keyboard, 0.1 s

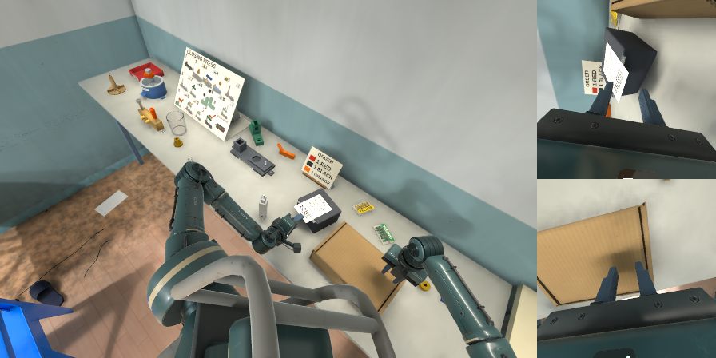R 423 789 255, 0 100 0, 67 0 -74, 30. L 142 830 467, 62 47 63, -39 88 -27, 44. Base. Camera 931, 3 78 63, 100 -4 0

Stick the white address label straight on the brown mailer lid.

L> a4 f1 w4 i2 l2
